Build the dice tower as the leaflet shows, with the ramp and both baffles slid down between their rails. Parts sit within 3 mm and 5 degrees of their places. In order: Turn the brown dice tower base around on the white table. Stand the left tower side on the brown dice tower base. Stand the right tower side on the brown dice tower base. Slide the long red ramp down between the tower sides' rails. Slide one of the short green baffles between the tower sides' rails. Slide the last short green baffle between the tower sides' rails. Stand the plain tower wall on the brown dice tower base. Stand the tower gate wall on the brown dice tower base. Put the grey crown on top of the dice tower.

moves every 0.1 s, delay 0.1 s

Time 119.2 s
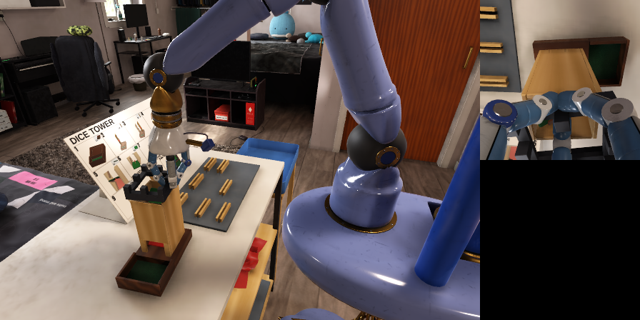C530 R463596389493600502428496430006t500493646i507501643m486511647e538494382

hold
R500499500499501500500
R500499500500503500500
R500500500500505500500
R500500500500506500500t500514492m523482484
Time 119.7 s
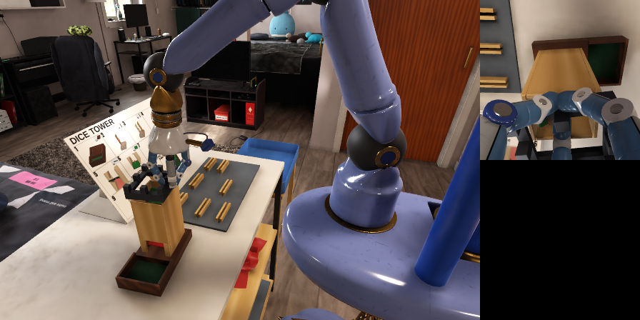C530 R463596389493600502426496432006t500493646i507501643m486511647e538494382

R500500500500505501500
R500499500500503501500
hold
hold
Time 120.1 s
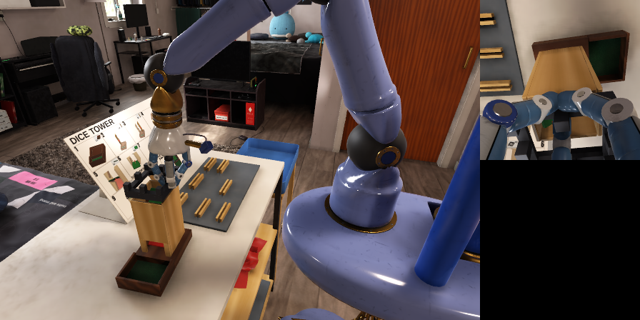C530 R463596389492600502422496437006t500493646i507501643m485511647e538494381

R500500500
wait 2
R500502500
R500505500
R500506500501499499500
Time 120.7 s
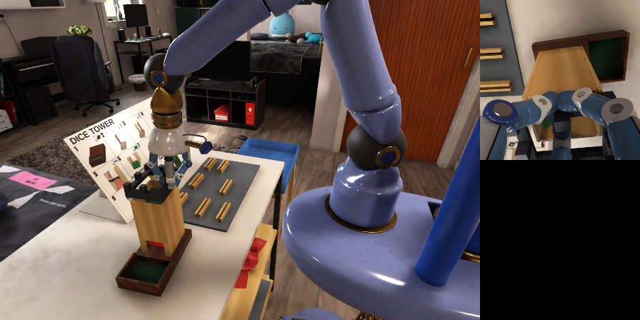C530 R463597389493600502422496437006t500493646i507501643m485511647e537494381

R500505500
R500504500
R500504500
R500504500
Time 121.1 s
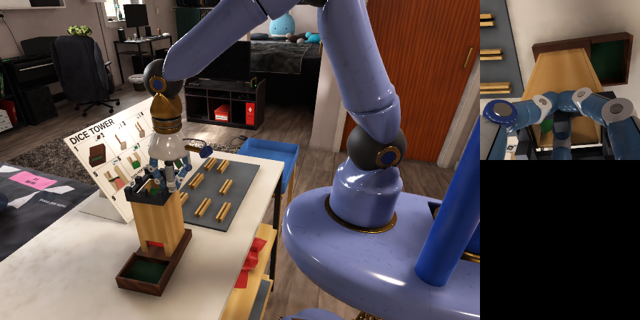C530 R463599389493600503423497436006t500492646i507501643m485511647e536495381

R500504500
R500504500
R500505500
R501506500
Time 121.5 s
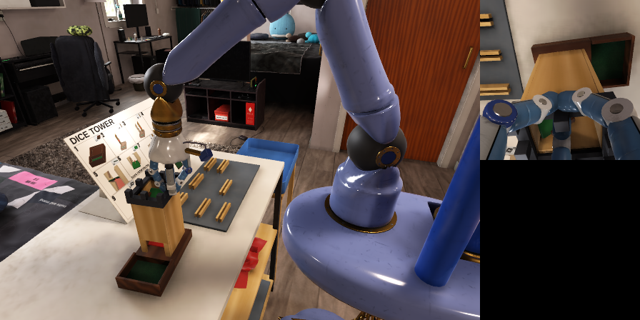C530 R463601389493600503423497436006t500492646i507501643m485511647e535495381

R501505500
hold
R500500500
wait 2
Rt500507496i491496495m512490493
Rt500501500i499500500m501500500
Rt500499500i501501500m499500500
Rt500499500i501501500m499501500
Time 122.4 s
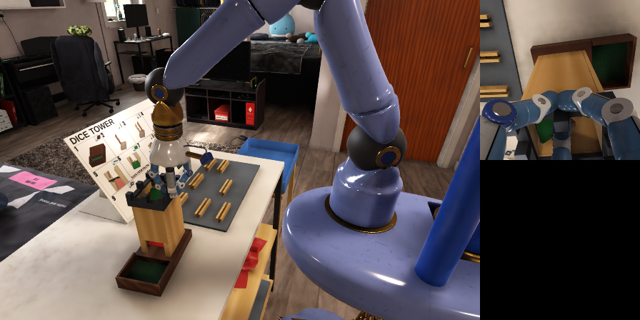C530 R463603389493600503423497436009t500491646i508501644m483512647e534495381

Rt500498499i502501499m499500499
Rt500498499m498501499
Rt500488500i509507501m493503499
Rt500487501i512509503m491503500
R500500500i510508503m494501500
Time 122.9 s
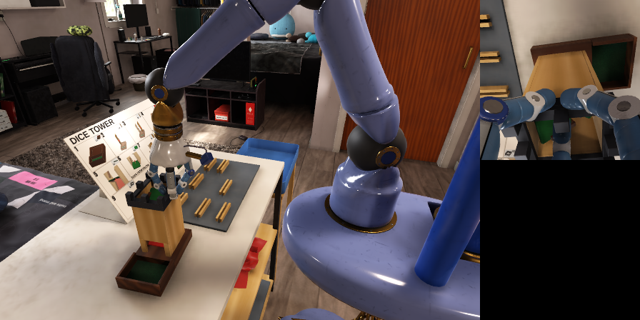C530 R463603389493600503423497436026t500480646i515507644m478514646e534495381

Ri505505502m499499500
Rm502498500
Rt500499500m504498500
Ri501501500
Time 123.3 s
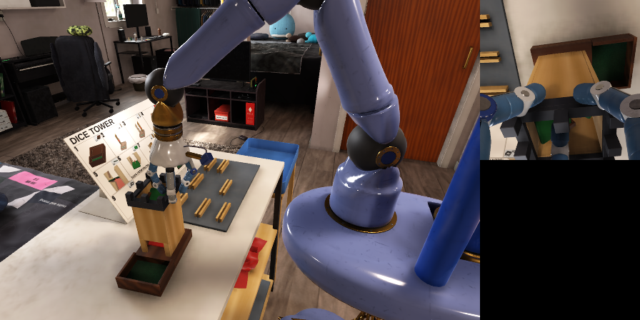C530 R463603389493600503423497436033t500476647i520511646m477513647e534495381

hold
hold
R500495500
R500488500
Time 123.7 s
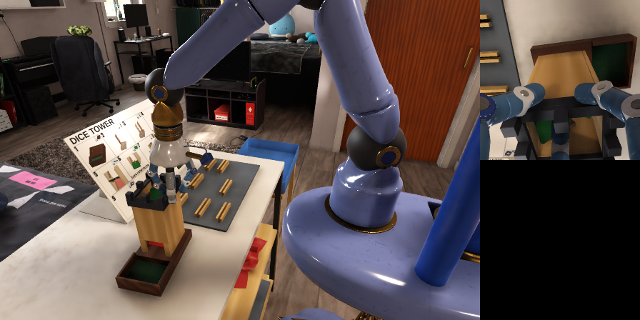C530 R463602389493600503423497436032t500476647i521512646m479512646e535495381

R500478500
R501471500
R507467500
R515467499t500497500i503502500m497501500
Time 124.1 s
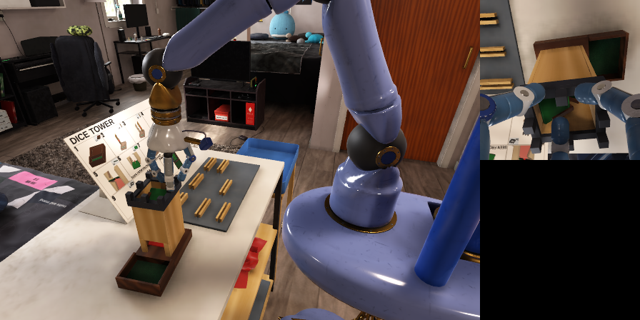C530 R464590389493600503423497436032t500476647i521512646m479512646e541492382

R527471499t500491500i508504500m492504500
R537477498t500486500i512507500m488507500
R538481498t500484500i515508500m485509500
R534485498t500483500i516509500m484509500
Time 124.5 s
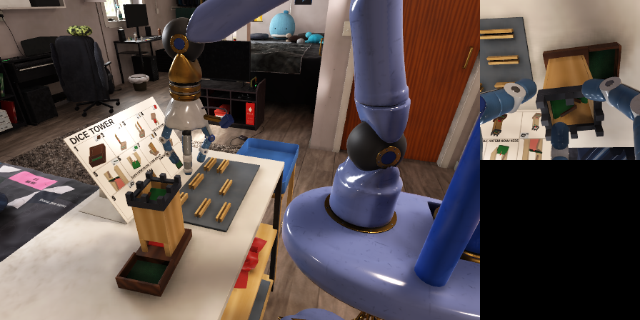C530 R478580388492600503423496436058t500462647i532518646m468518647e558487382

R524490499t500483500i516510500m484509500
R514494499t500482500i516510500m484509500
R506497500t500482500i516510500m484510500
Rt500483500i516509500m483510500
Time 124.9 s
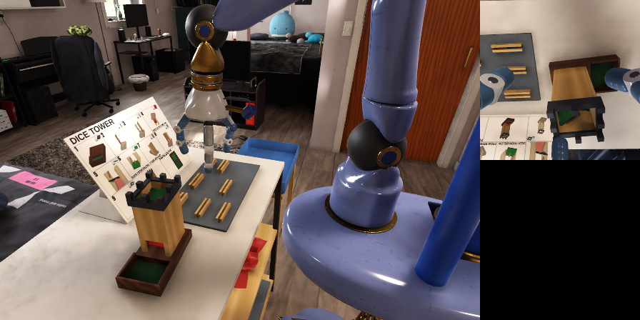C530 R485576388493600503423497436103t500440647i551530647m449529647e566486383

Rt500481500i516509500m484509500
Rt500483500i515508500m485508500
Rt500490500
Rt500496499
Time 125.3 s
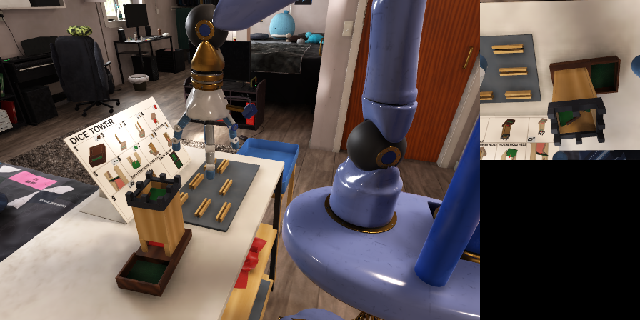C530 R485577388493600503423497436142t500418647i570540647m430540647e565486383

Rm499501500
hold
hold
hold
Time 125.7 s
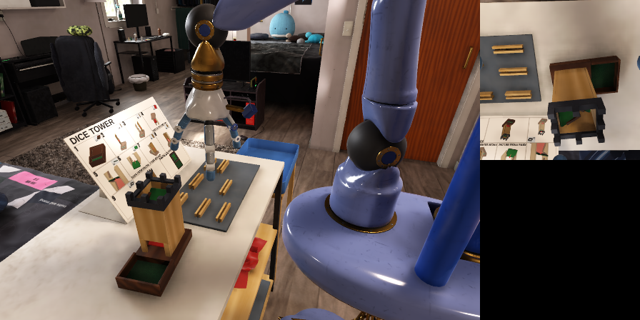C530 R485577388493600503423497436142t500418646i571541647m428541647e565486383

hold
hold
hold
hold
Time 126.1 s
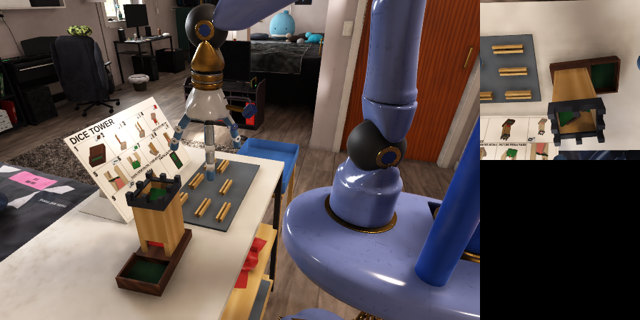C530 R485577388493600503423497436142t500418646i571541647m428541647e565486383

hold
hold
hold
hold
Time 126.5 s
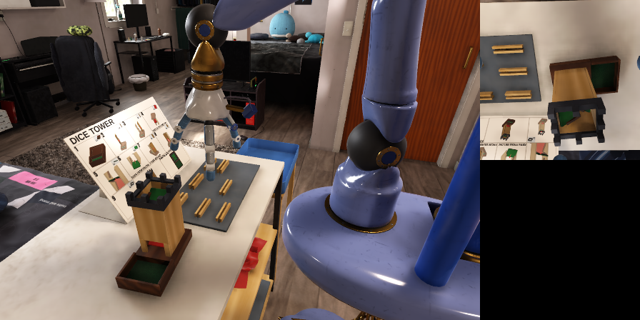C530 R485577388493600503423497436142t500418646i571541647m428541647e565486383

done
